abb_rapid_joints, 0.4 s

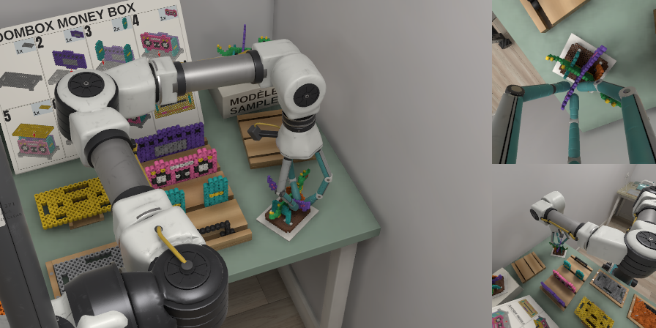R joints 99 -11 94 104 -97 -84 -31, 358 -525 849, -11 -2 -99, 48 -88 -3, 12, tips 0 -13 199, 10 6 199, -10 6 199. Torso joints 263. Base. Camera -527 -46 2101, 61 -25 -75, -37 -93 1
MoveAbsJ [98.6,-10.6,94.5,103.7,-96.9,-83.8,-31.0], vmax, fine, tool0;
g_MoveTo 11.8;
Set_thumb [0.0,-13.3,199.2];
Set_index [9.8,6.5,199.2];
Set_middle [-10.1,6.4,199.1];
Set_torso [263.5];
Set_base [0.0,0.0,0.0];

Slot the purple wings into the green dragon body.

MoveAbsJ [101.9,-10.8,91.9,103.7,-100.8,-86.1,-31.0], vmax, fine, tool0;
g_MoveTo 14.3;
Set_thumb [0.0,-13.7,199.2];
Set_index [12.6,7.2,199.2];
Set_middle [-12.8,7.5,199.1];
Set_torso [264.4];
Set_base [0.1,0.2,0.0];
